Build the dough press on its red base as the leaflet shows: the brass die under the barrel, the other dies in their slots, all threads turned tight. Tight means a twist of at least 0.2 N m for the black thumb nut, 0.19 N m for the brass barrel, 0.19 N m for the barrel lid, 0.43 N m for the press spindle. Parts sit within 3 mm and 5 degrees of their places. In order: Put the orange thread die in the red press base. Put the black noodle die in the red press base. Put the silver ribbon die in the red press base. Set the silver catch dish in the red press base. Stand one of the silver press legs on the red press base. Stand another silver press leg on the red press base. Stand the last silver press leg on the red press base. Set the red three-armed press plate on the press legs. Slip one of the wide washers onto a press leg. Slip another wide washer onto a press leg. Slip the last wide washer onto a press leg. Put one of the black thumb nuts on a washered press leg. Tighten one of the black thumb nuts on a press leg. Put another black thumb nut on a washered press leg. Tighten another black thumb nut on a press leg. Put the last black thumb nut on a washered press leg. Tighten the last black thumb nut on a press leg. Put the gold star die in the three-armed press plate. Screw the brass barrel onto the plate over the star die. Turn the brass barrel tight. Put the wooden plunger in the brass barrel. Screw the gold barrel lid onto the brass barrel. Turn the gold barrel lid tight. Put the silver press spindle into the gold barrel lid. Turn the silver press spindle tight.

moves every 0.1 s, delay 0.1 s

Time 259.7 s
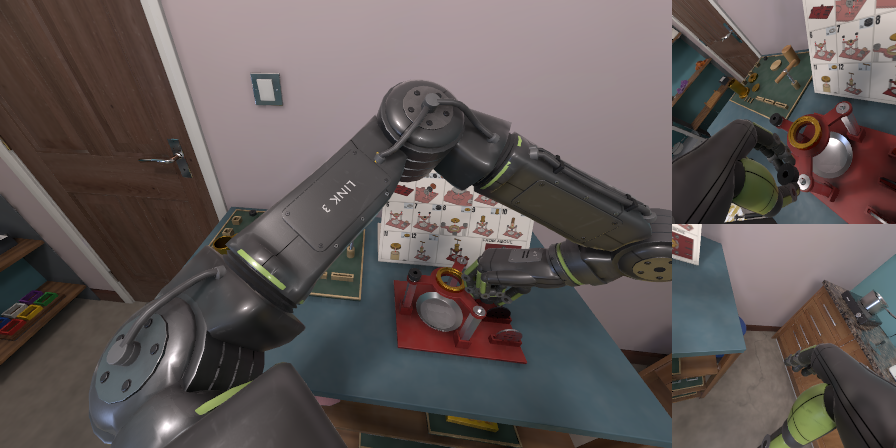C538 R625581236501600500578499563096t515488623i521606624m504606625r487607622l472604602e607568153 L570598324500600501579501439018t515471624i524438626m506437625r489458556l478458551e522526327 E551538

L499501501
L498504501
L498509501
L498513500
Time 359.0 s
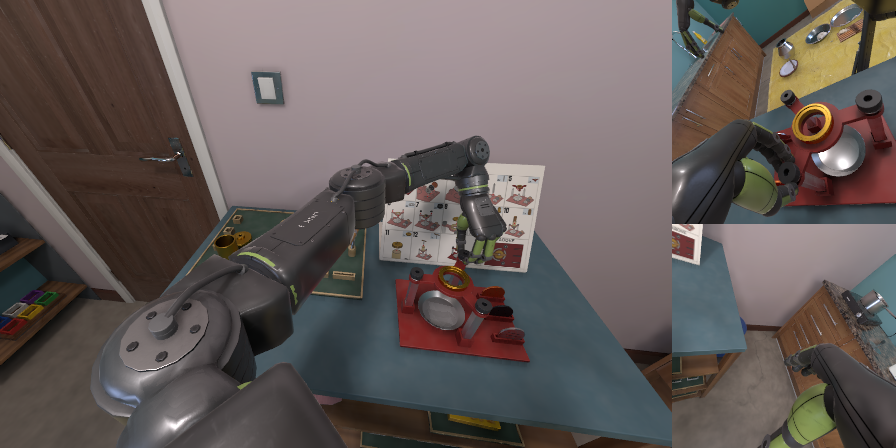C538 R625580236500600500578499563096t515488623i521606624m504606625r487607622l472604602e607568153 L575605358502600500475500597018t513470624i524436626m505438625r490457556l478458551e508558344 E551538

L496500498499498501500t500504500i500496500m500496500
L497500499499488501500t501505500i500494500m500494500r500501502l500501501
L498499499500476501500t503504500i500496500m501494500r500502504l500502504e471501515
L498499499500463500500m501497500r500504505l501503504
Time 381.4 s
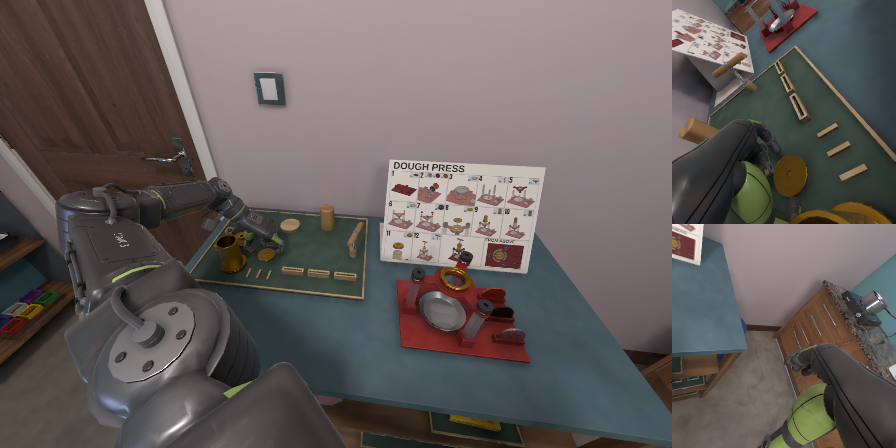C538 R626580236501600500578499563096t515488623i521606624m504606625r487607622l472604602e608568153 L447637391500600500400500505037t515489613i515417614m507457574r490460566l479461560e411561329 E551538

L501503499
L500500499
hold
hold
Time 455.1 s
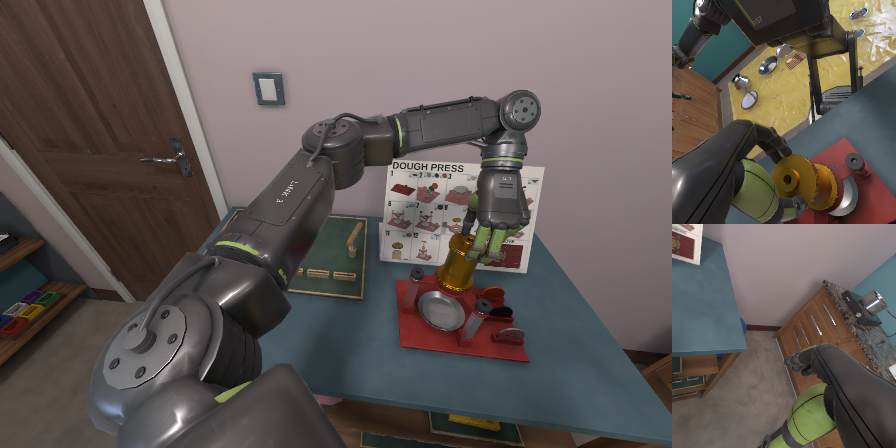C538 R625580236501600500578499563096t515488623i521606624m504606625r487607622l472604602e607568153 L563581341501600509522491597047t516486625i524423625m506424625r490457556l478458551e501541347 E551538

L496503502500545501500e521470479
L496502503500545501500e518467478
L497502504499542501500e514475481
L497502504499537501500e509485488
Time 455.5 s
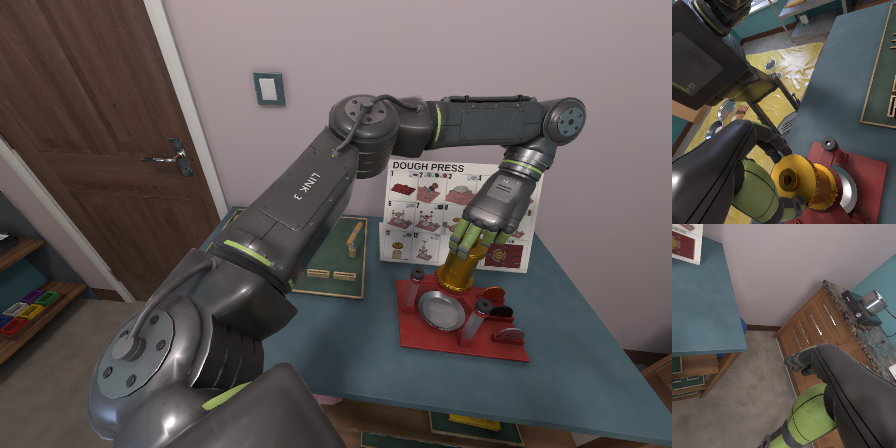C538 R625580236501600500578499563096t515488623i521606624m504606625r487607622l472604602e607568153 L562581342506599508578490562047t516486625i524424625m506424625r490457556l478458551e509530339 E551538

L498502503500525501500e505493493
hold
hold
L499502500500489501500
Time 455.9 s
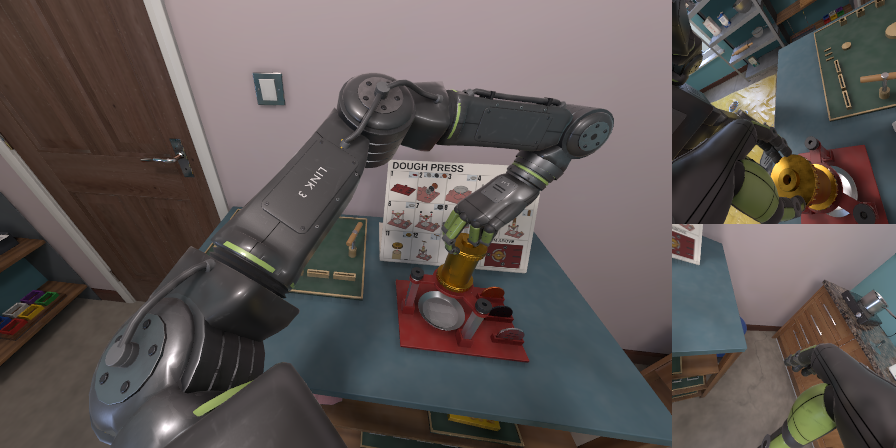C538 R625580236501600500578499563096t515488623i521606624m504606625r487607622l472604602e607568154 L562581343508600505595491529047t515486625i524424625m506424625r490457556l478458551e511525336 E551538

L499502499500475501500
L500502498500460501500e497506505
L501502497499449500500
L502502498499444500500
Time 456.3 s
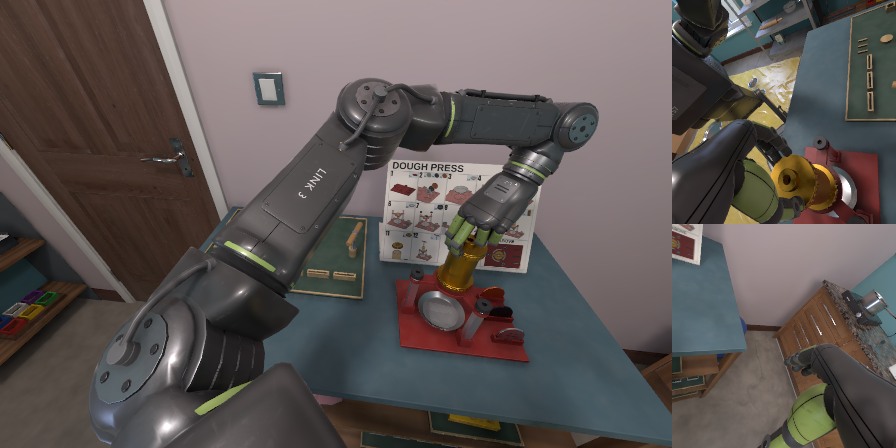C538 R625580236500600500578499563096t515488623i521606624m504606625r487607622l472604602e607568153 L562581342506600508579491560047t514486625i524424625m506424625r490457556l478458551e510527337 E551538

L502502499499443500500e473511520
L503502500499443500500e466512521
L503502501499443500500
L503502502499443500500e459510518
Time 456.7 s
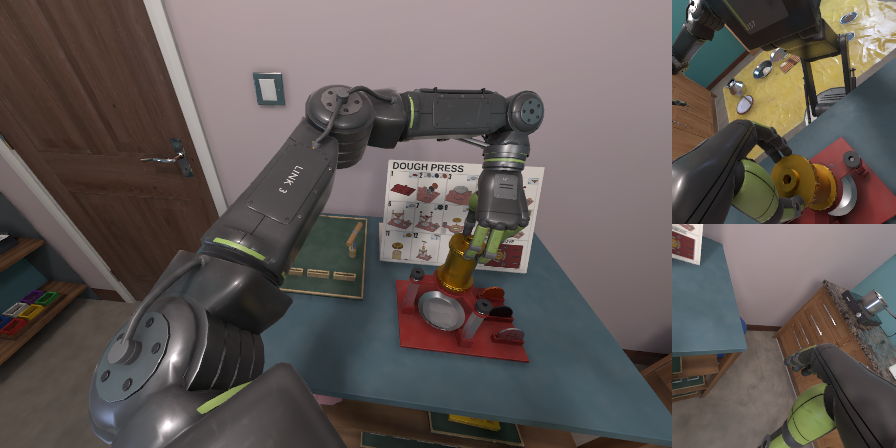C538 R625580236501600500578499563096t515488623i521606624m504606625r487607622l472604602e607568153 L564581341499600510509491599047t514486625i524424625m506424625r490457556l478458551e499530345 E551538

L503502503499443499500
L502501504499443499500e458492506
L501501504499443499500e463484500
L501501504500447499500e470480495
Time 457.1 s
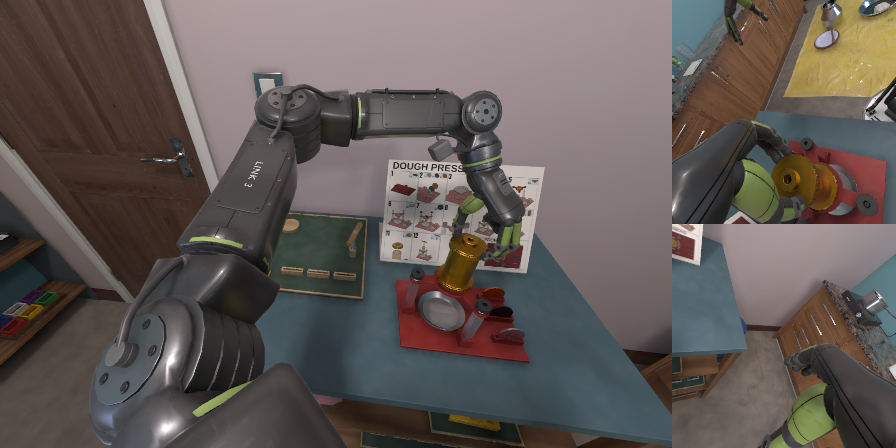C538 R625580236500600500578499563096t515488623i521606624m504606625r487607622l472604602e607568153 L565581341492600505431490571047t515486625i524424625m506424625r490457556l478458551e481529350 E551538

L500501505500450499500e479475490
L499501504500453499500e488469485
L499501504500455499500e497464480
L498501504500456499500e506460474
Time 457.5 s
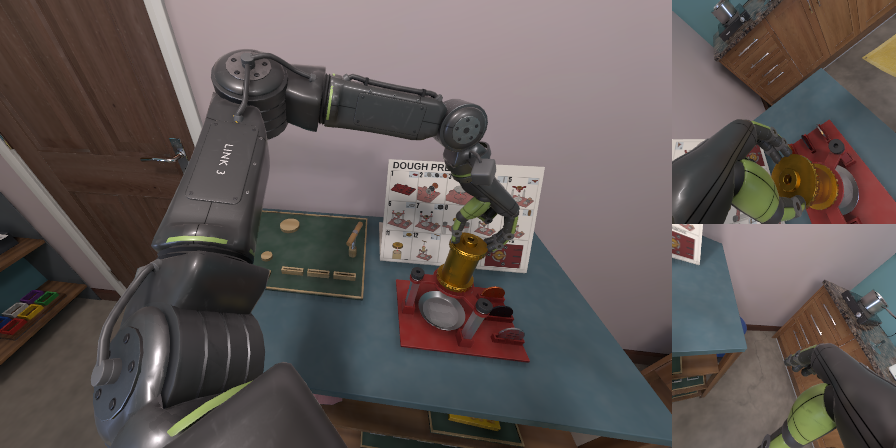C538 R626580236500600500578499563096t515488623i521606624m504606625r487607622l472604602e607568153 L566581343490600498401491504047t515486625i524424625m506424625r490457556l478458551e472518346 E551538

L497501504500457499500
L497501504500457499500e517471474
L496501503500454500500e521482481
L495502503501450500500e523496493
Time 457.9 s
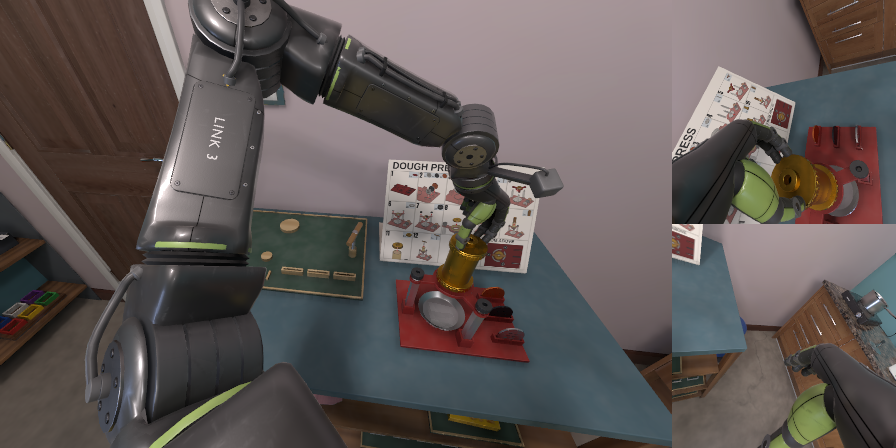C538 R626580236500600500578499563096t515488623i521606624m504606625r487607622l472604602e607568154 L565581344494600493419491443047t514487625i524424625m506424625r490457556l478458551e476503335 E551538

L495501503501447500500e526511504
L495501502501445500500e530522511
L494501501501443500500e534530514
L494501501501443500500e536528509
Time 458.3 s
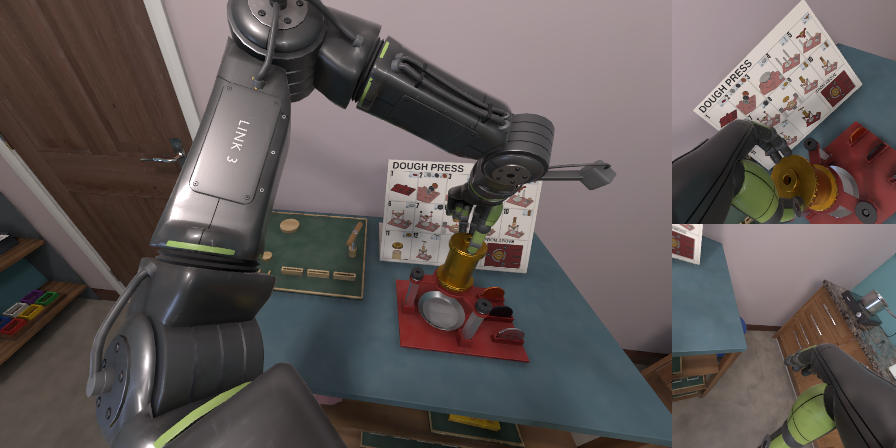C538 R625580236500600500578499563096t515488623i521606624m504606625r487607622l472604602e607568153 L564581345501600491483491402047t514486625i524424625m506424625r490457556l478458551e487506335 E551538

L495501500500443500500
L495501498500444501500e536506487
L495501497500447501500e532504485
L496501497500456501500e524506489
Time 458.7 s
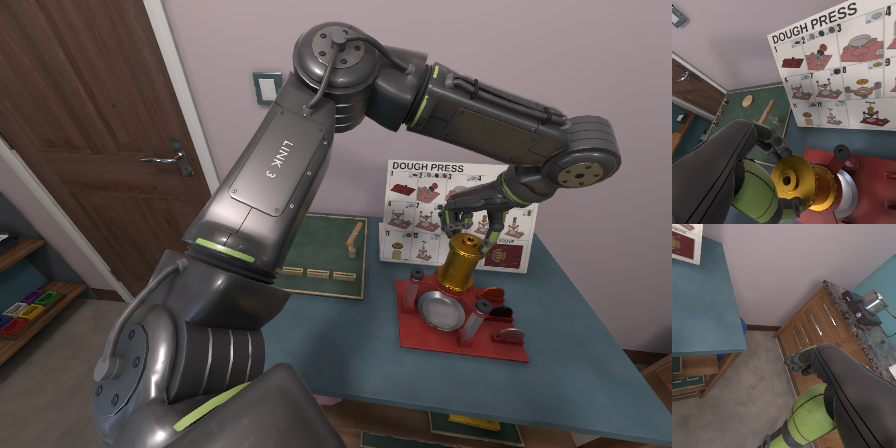C538 R625581236501600500578499563096t515488623i521606624m504606625r487607622l472604602e607568153 L563581344508600494563491423047t513487625i524424625m506424625r490457556l478458551e501514335 E551538

L497500498500468501500
L498496499500484501500
L498492500
L498489500
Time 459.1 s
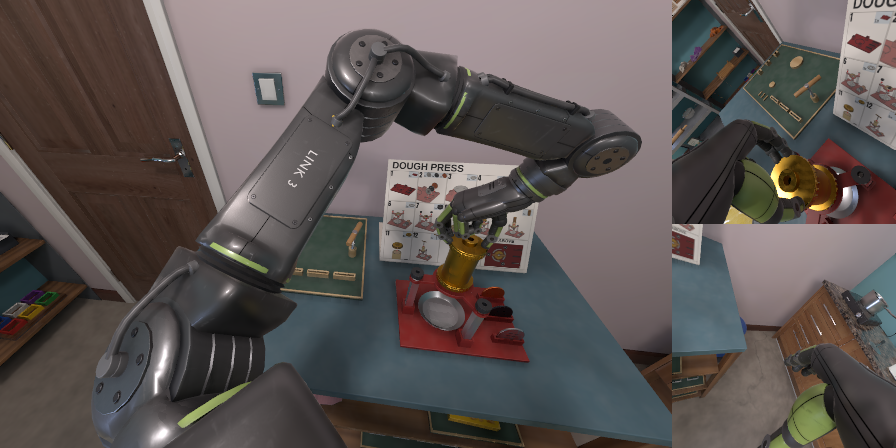C538 R625580236500600500578499563096t515488623i521606624m504606625r487607622l472604602e607568153 L562580344509600499591492460047t514487625i524424625m506424625r490457556l478458551e508515332 E551538

L498490499
hold
hold
hold
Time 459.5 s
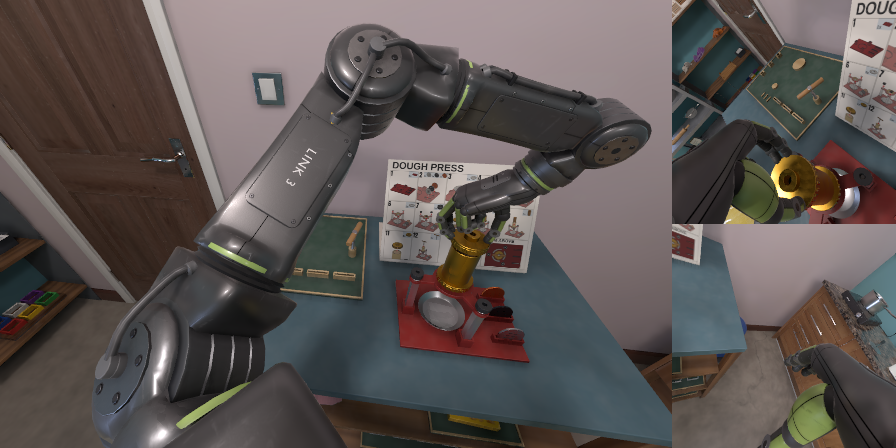C538 R625580236501600500578499563096t515488623i521606624m504606625r487607622l472604602e607568153 L562577343508600499591492460047t514487625i524424625m506424625r490457556l478458551e507514331 E551538

L499500501
L499502501t501477496m500509498
L498503500
L498504500
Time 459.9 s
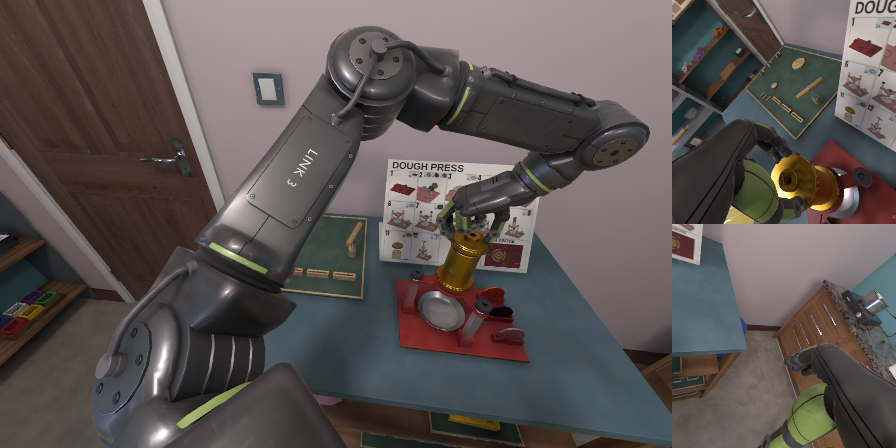C538 R625580236500600500578499563096t515488623i521606624m504606625r487607622l472604602e607568153 L562578344508600499591492460047t514487625i524424625m506424625r490457556l478458551e508514331 E551538

L498504500
L499503500
L499501500
hold
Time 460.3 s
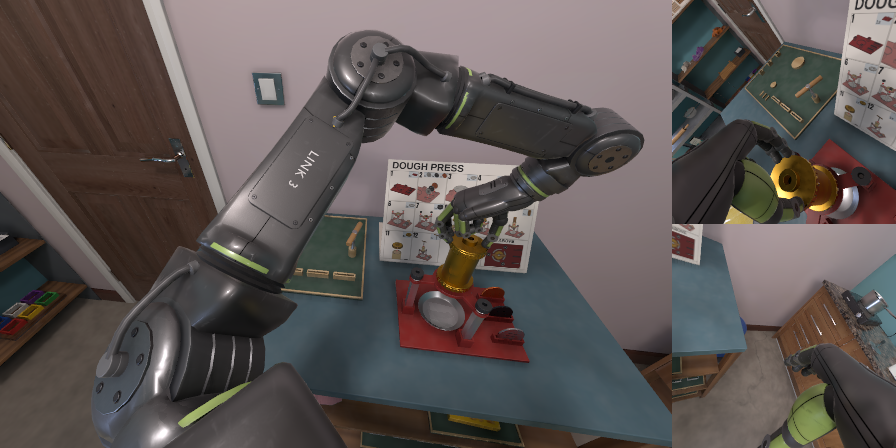C538 R625580236500600500578499563096t515488623i521606624m504606625r487607622l472604602e607568153 L562580344508600499592492461047t513486625i524425625m506424625r490457556l478458551e508515331 E551538

hold
Lt501488499i499505500m500505499
Lt500499500i500501500m500501500
Lt500502500i500498500m500498500
Lt500505500i500496500m500496500
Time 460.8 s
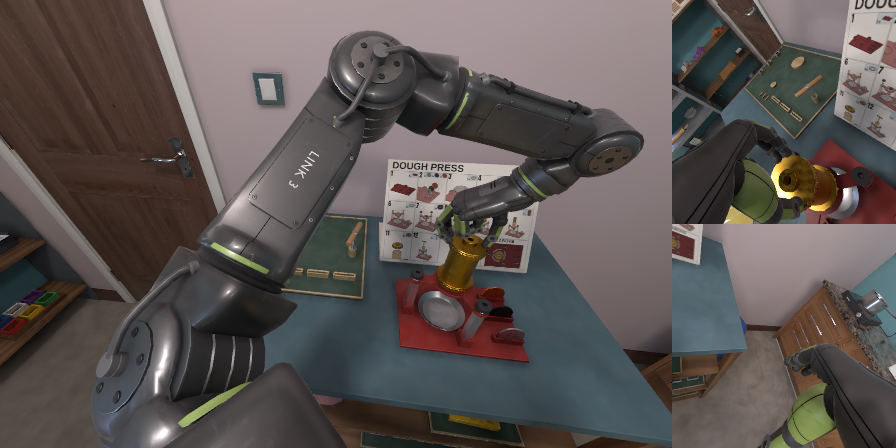C538 R625580236501600500578499563096t515488623i521606624m504606625r487607622l472604602e607568153 L562580344508600499592492461048t513486625i524424625m506423626r490457556l478458551e508515332 E551538

L499500500t501510500i500489500m500489500r500501502l500501501
Lt502516499i500485500m500486500r500503503l500500503
Lt502513499r500502506l500501503
Lt501504500i500495500r500501504l501502506
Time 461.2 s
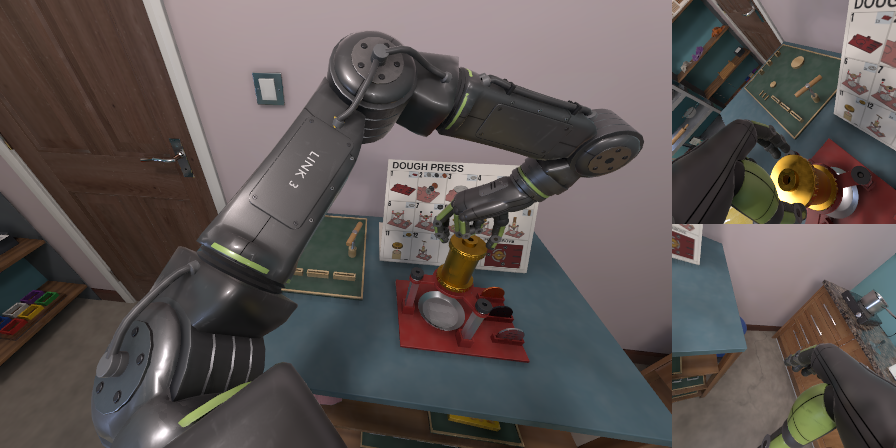C538 R625580236500600500578499563096t515488623i521606624m504606625r487607622l472604602e607568153 L562580344508600499591492460068t514496625i524413626m507413626r490458558l478459552e508516332 E551538

Lt501498500
Lr500500502l500500503
L500499499501499502500t500498500r500500502l500500502
L502499498501499504500r500500502
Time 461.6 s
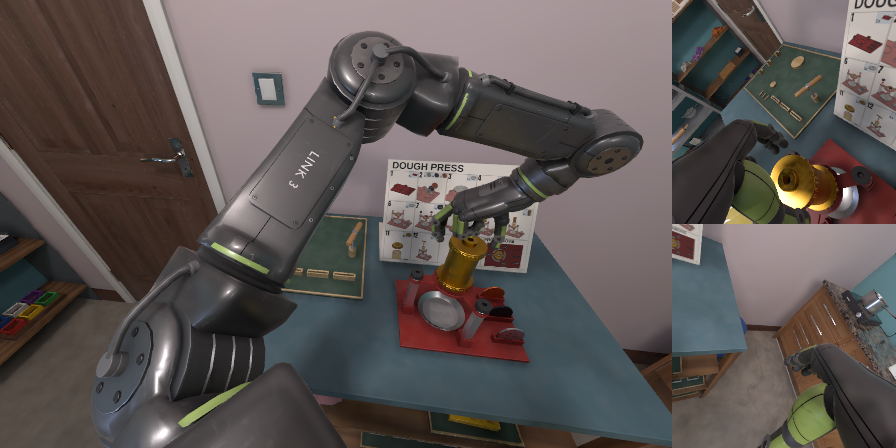C538 R625580236500600500578499563096t515488623i521606624m504606625r487607622l472604602e607568153 L562580344508600499591492460077t515500624i524408626m507408625r490460562l478460558e508516332 E551538

L503499498501500506500r500500502
L503499498501501505500r500500502
L501502499500500503500r500500502
L498504500
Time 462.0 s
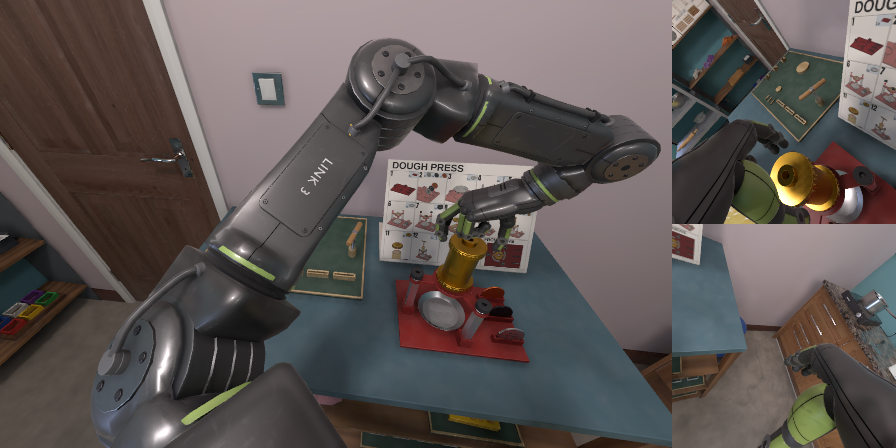C538 R625580236500600500578499563096t515488623i521606624m504606625r487607622l472604602e607568153 L564580343501600500592499461076t515499624i524408626m507408625r490460565l478461559e513517329 E551538

L497505501
L498504501
L499502500
hold
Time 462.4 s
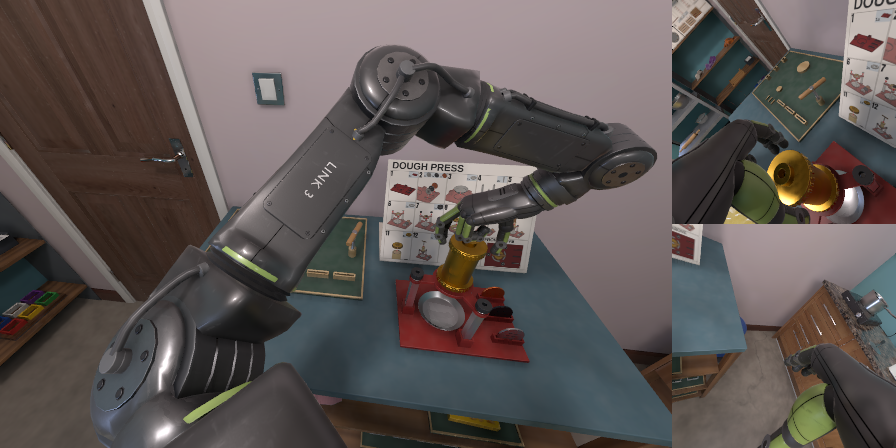C538 R625580236501600500578499563096t515488623i521606624m504606625r487607622l472604602e607568153 L564583343500600500592500461076t515499624i524408626m507408625r490460566l478461559e514518329 E551538

hold
hold
Lt500494500i500504500m500505500
hold
Lt500494500i500504500m500505500
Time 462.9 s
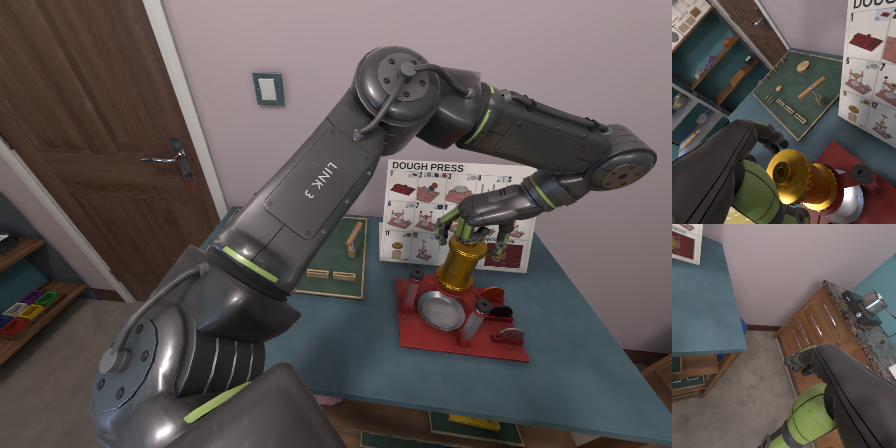C538 R625580236500600500578499563096t515488623i521606624m504606625r487607622l472604602e607568153 L564583343500600500592500461074t515498624i524409626m507408625r490460566l478461559e514519329 E551538

Lt500495500i500504500m500505500
Lt500495500i500504500m500505500
Lt500495500i500504500m500505500
Lt500501500i500505500m500500499
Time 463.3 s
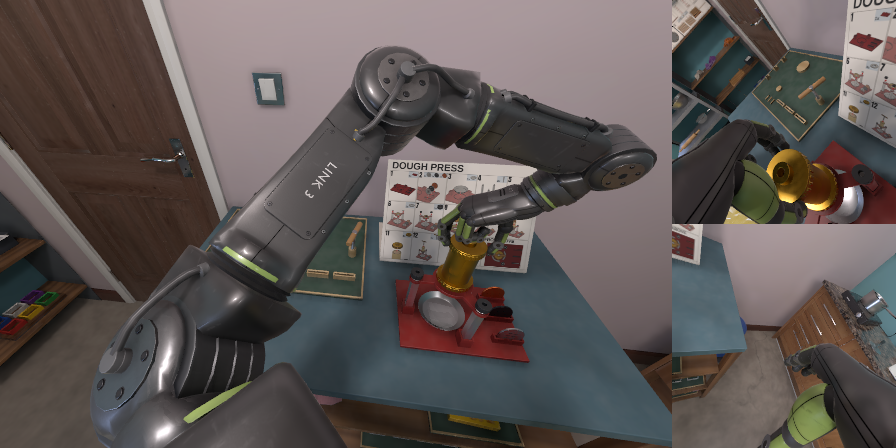C538 R625580236500600500578499563096t515488623i521606624m504606625r487607622l472604602e607568153 L564583343500600500592500461061t515491624i524415626m506415626r490460566l478461559e514519329 E551538

Lt500498500i499500500m500501500
Lt500490500i499503500m500505499r500500499
Lt501481499i499507500m500509499r500500497l501500497
Lt501476497i499511499m500511498
Lr500500497
Li499511499m500512498r500500497l501500498
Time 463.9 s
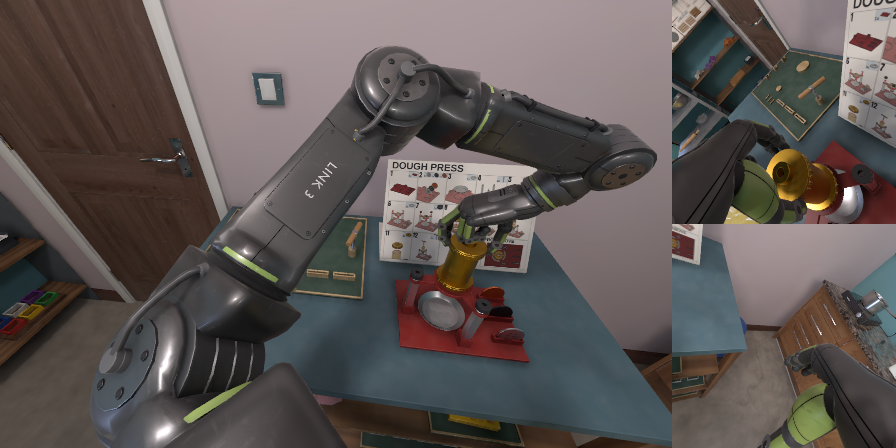C538 R625580236500600500578499563096t515488623i521606624m504606625r487607622l472604602e607568153 L564583343500600500592500461058t515489624i524416625m506415625r490460563l479460556e514519329 E551538

Ll500500498
Lr500500497l500500498
Ll500500498
Lr500499497l500499498
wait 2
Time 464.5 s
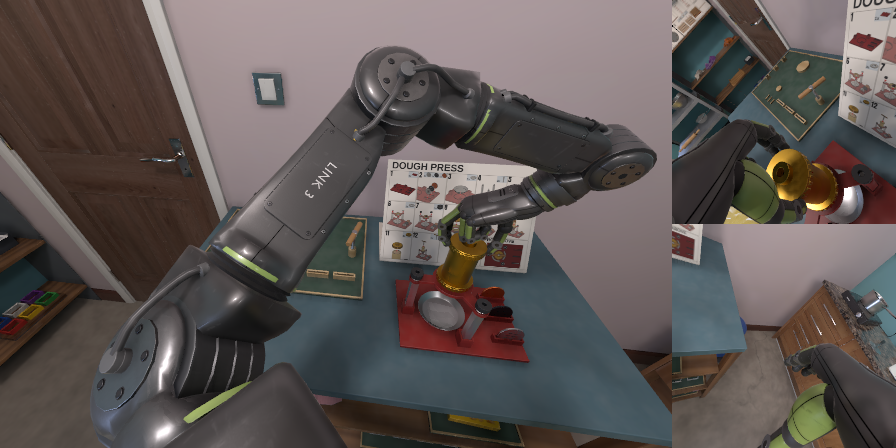C538 R625580236500600500578499563096t515488623i521606624m504606625r487607622l472604602e607568153 L564583343500600500592500461058t515489624i524416625m507415625r490459558l479460553e514519329 E551538

Lr500499498l500499498
hold
L497499500
Lr499498499
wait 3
L498500500500502500500
L498500500500512500500
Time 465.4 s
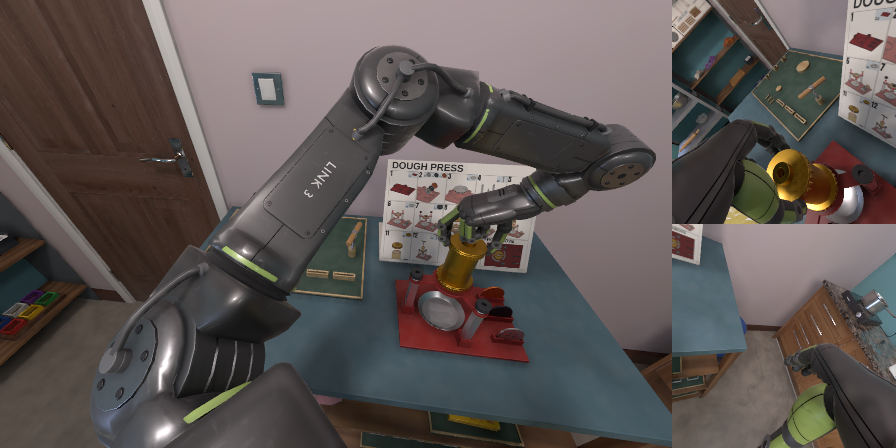C538 R625580236500600500578499563096t515488623i521606624m504606625r487607622l472604602e607568153 L563583343500600500592500461058t516490624i524417625m507416625r490457556l478459551e514518329 E551538

L498500500500525500500e491491501
L498500500500540500500
L498500500500552500500
L498500500500557500500t499477497i500510499e464487513
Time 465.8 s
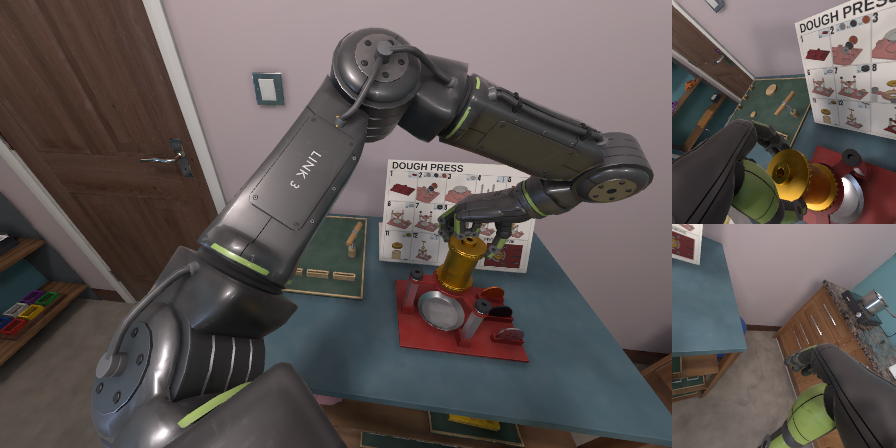C538 R625580236500600500578499563096t515488623i521606624m504606625r487607622l472604602e607568153 L564583343500600500564500423058t516490624i524417625m507416625r490457556l478459551e509515331 E551538

L498499500500558500500
L498499500500559500500
L498499501500558500500e450507522
L498499500500558499500
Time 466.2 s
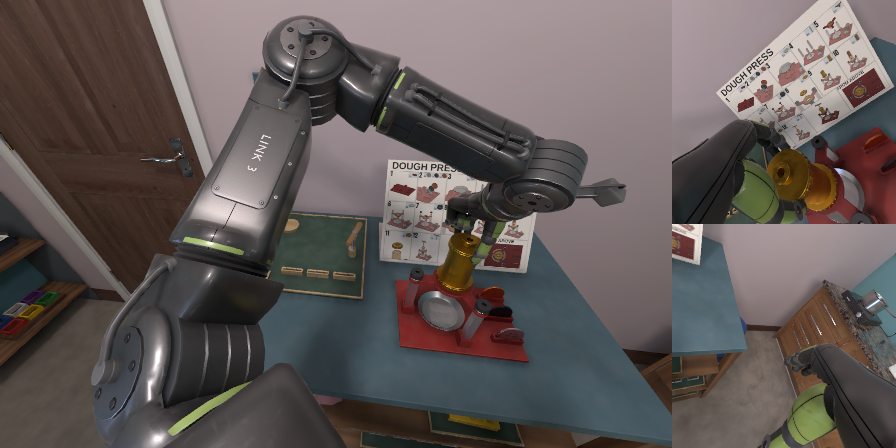C538 R625580236500600500578499563096t515488623i521606624m504606625r487607622l472604602e607568153 L564583343499600500482499402058t515490624i525417625m507416625r490457556l478459551e491512338 E551538

L497499500500557499500e450521521
L498499501500552499500
L498499501500546499500
L498499501500543499500
